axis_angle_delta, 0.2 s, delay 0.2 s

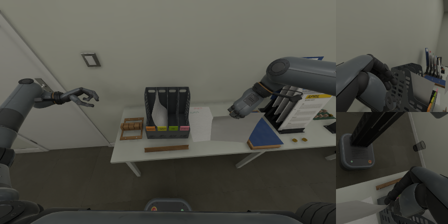R 469 -304 348, 38 -3 -92, -58 77 -26, 0, tips 13 43 123, 24 48 124, 6 45 63, -14 43 56. L 569 406 331, -16 -80 -57, -81 44 -39, 22, tips 16 -27 123, 25 -66 124, 6 -66 125, -13 -40 66. Base. Head 1 48. Camera 129 1 742, 67 1 -74, 1 -100 0

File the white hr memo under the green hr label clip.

right position: 1.4 0.8 6.5; rotation: 0.29 0.04 -0.96 27.2; gripper: 0.0; thumb: 0.5 1.3 -0.5; index: -0.1 -1.1 -0.5; middle: 0.0 0.0 0.1; ring: 0.0 0.0 0.0
left position: 0.0 0.0 0.0; gripper: 2.2; thumb: 0.0 0.0 0.0; index: 0.0 0.0 0.0; middle: 0.0 0.0 0.0; ring: 0.0 0.0 0.0
base: 0.0 0.0 0.0
